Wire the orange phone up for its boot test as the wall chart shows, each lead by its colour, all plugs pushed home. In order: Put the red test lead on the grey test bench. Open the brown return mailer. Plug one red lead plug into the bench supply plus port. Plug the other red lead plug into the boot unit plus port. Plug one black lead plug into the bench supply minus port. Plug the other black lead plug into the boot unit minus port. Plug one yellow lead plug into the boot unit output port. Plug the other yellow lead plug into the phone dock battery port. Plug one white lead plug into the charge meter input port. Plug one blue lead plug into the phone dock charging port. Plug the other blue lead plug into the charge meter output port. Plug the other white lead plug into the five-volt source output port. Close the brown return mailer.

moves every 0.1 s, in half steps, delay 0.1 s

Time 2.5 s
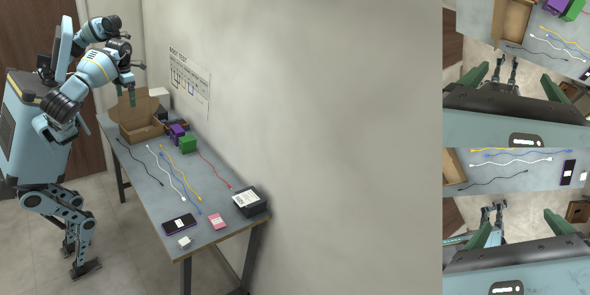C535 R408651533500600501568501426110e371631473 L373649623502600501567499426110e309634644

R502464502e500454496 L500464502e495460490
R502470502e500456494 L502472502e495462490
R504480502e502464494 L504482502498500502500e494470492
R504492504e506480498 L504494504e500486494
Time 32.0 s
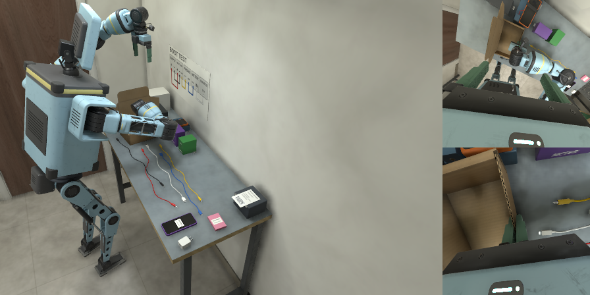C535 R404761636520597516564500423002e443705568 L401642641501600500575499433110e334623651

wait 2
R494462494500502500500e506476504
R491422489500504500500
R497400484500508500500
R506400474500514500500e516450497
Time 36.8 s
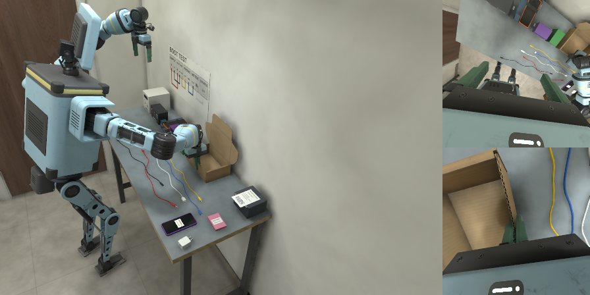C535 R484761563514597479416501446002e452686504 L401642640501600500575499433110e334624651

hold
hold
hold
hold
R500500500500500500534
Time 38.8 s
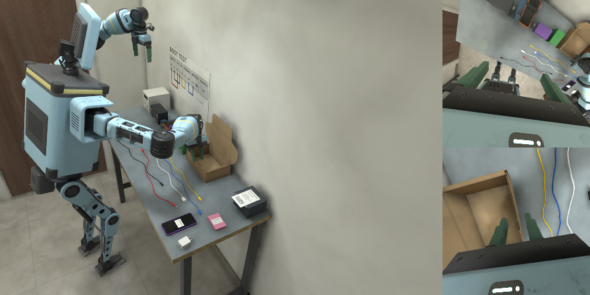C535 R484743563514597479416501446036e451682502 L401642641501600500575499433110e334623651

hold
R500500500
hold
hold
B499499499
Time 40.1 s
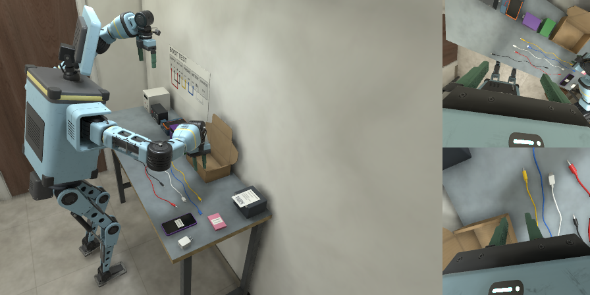C535 R490742533512597477412500453036e452682475 L414642617501600499569499427110e348623633

B485465474
B485464473
B485465473
B486467475
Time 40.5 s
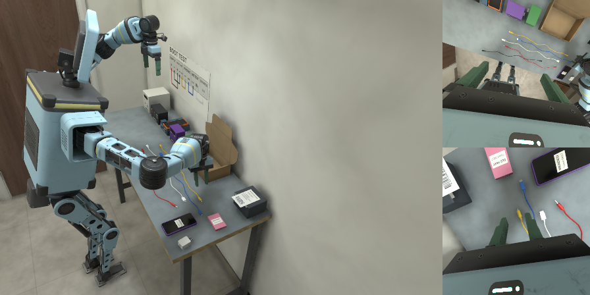C535 R494742503510597477408500460036e451682449 L425642593500600500562499422110e360623615

B487469476
B488471478
B489475481
B491479485
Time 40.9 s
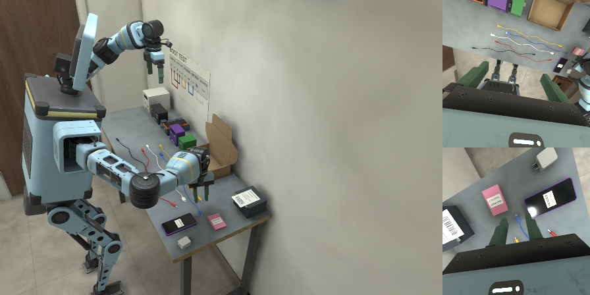C535 R495742479509597476406500467036e448682427 L432642574500600500557499418110e369623600

B494484488
B496489492
B498495496
hold
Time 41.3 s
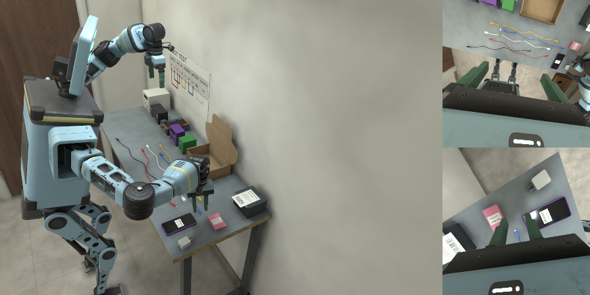C535 R495742470508597476405500469036e447682420 L435642566500600500555499416110e372623594

hold
hold
hold
hold
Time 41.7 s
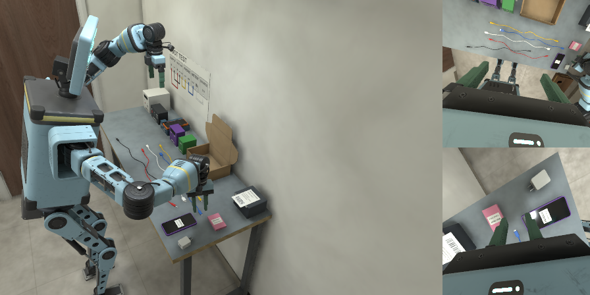C535 R495742470508597475405500469036e447682419 L434642567501600499555499416110e372623594

hold
hold
L498506502500498500460
L491532511502488498460
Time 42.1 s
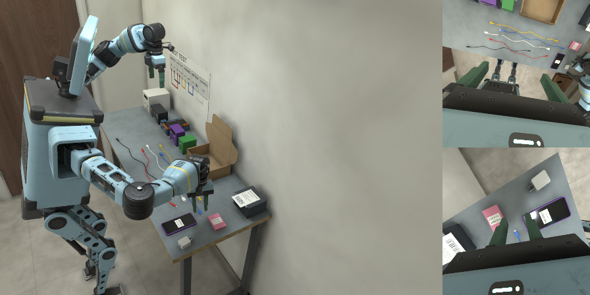C535 R495742470508597476405500469036e447682419 L434642566501600499555499417109e372624594

L483562521504478494460
L476582531504472494460
L474590532504468494460e471516576
L474594530504468494463e468516568
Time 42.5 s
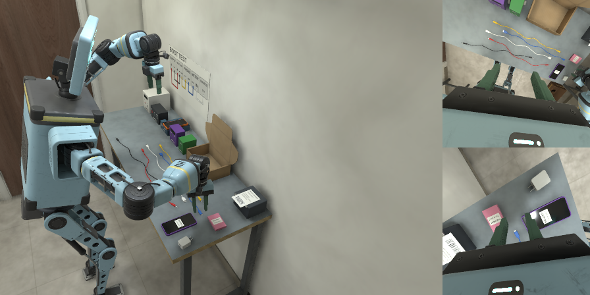C535 R495742470508597476405500469036e447682419 L430656571504600503569500427059e369626607

L472592530506468494500
L472594532506466494500
L472590532506468494500
L472592532506468496500e482516535
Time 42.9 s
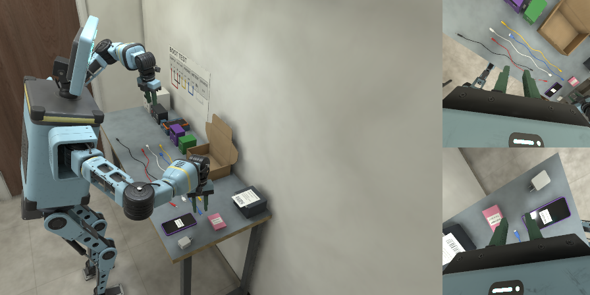C535 R495742470508597476405500469036e447682419 L424680579507599510586499450029e362631623

L472594532508466496500
L472592530508468496500
L472594530508468498500
L470594532508466498500
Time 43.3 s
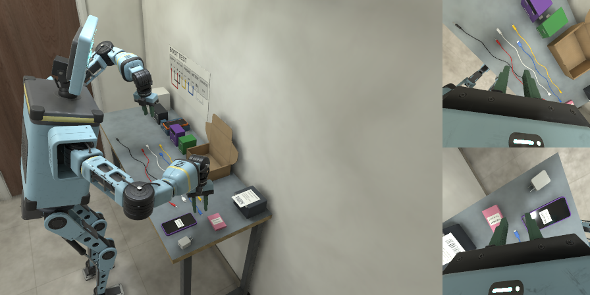C535 R495742470508597476405500469036e447682419 L417701586505598518596500473029e360636629

L470592532508468498500e501522516
L470592532508468498500e505526510
L472590530508466498500e512528507
L470592530508466500500
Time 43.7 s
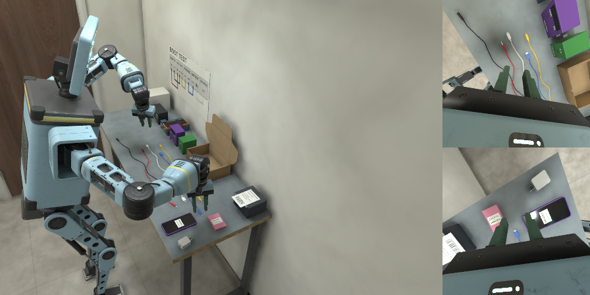C535 R495742470508597475405500469036e447682419 L411722593501597525600500499029e361642631

L470592530508468500500
L470594530508470500500
L472592528508470500500e520546503
L474594524506474502500e522548499
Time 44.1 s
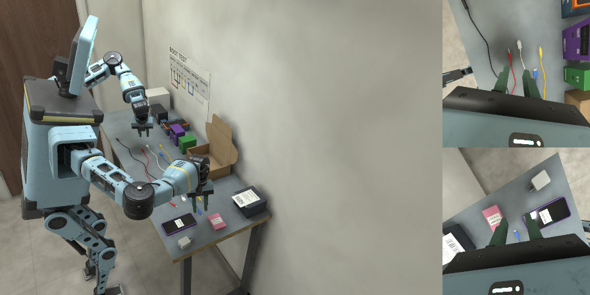C535 R495742470508597475405500469036e447682419 L404742600493595530597500523029e365652633

L479592519506478502500e520558503
L487580511504486500500e511570511
L494562506502494500500e501574516
L498534502e497546512
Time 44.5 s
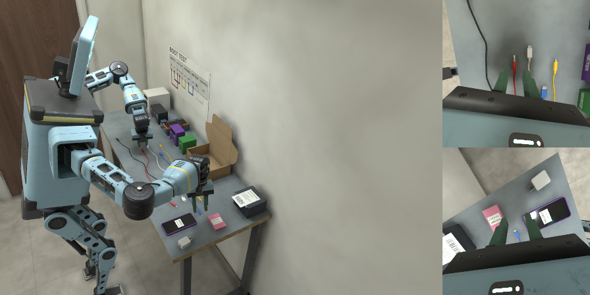C535 R495742470508597476405500469036e447682419 L401758602488594532594500533029e368662634

hold
hold
hold
hold
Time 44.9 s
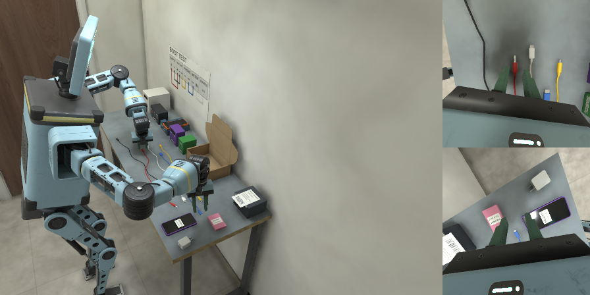C535 R495742470508597476405500469036e447682419 L401761602488594532594500534029e368668635

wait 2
L500502500
L498506502e496514506
L498510504e491522511
L498510504e491522511
L498510504500502498500e494516508
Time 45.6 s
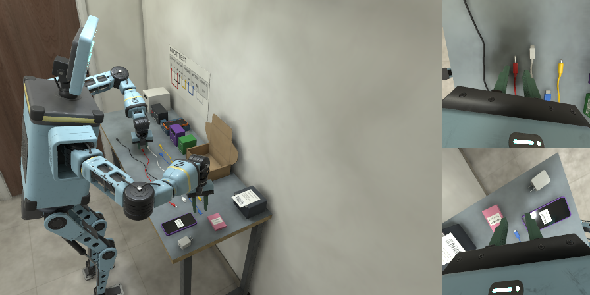C535 R495742470508597476405500469036e447682419 L401762603488594532594500533029e367671636

L498510502e496510504
L498510500e498510502
L500510500e496516504
L498510500e494522506
